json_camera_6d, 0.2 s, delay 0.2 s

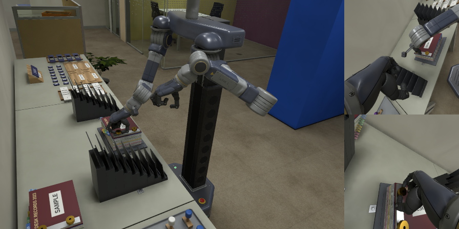R -260 93 1215, -6 86 50, -100 -1 -9, 14, tips 17 26 107, 18 66 108, 6 45 63, -10 42 56, -22 41 51. L -29 -25 1009, -7 86 50, 99 12 -7, 23, tips 17 -20 106, 17 -73 108, 6 -43 74, -10 -40 66, -21 -39 60. Base. Camera 795, 6 -87 -49
{"right": {"position": [-0.260, 0.093, 1.215], "rotation": [0.074, 0.504, -0.861, -0.995, -0.015, -0.095], "gripper": 0.014, "thumb": [0.017, 0.026, 0.107], "index": [0.018, 0.066, 0.108], "middle": [0.006, 0.045, 0.063], "ring": [-0.010, 0.042, 0.056], "little": [-0.022, 0.041, 0.051]}, "left": {"position": [-0.029, -0.025, 1.009], "rotation": [0.119, -0.488, 0.864, 0.990, 0.120, -0.069], "gripper": 0.023, "thumb": [0.017, -0.020, 0.106], "index": [0.017, -0.073, 0.108], "middle": [0.006, -0.043, 0.074], "ring": [-0.010, -0.040, 0.066], "little": [-0.021, -0.039, 0.060]}, "base": [0.000, 0.000, 0.000]}

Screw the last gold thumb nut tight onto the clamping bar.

{"right": {"position": [-0.260, 0.094, 1.215], "rotation": [0.823, 0.329, -0.463, -0.564, 0.380, -0.733], "gripper": 0.019, "thumb": [0.017, 0.023, 0.107], "index": [0.016, 0.071, 0.107], "middle": [0.006, 0.042, 0.071], "ring": [-0.010, 0.041, 0.061], "little": [-0.021, 0.038, 0.056]}, "left": {"position": [-0.029, -0.026, 1.009], "rotation": [0.119, -0.487, 0.865, 0.990, 0.119, -0.069], "gripper": 0.023, "thumb": [0.016, -0.021, 0.107], "index": [0.017, -0.073, 0.108], "middle": [0.006, -0.044, 0.074], "ring": [-0.010, -0.040, 0.066], "little": [-0.021, -0.039, 0.060]}, "base": [0.000, 0.000, 0.000]}
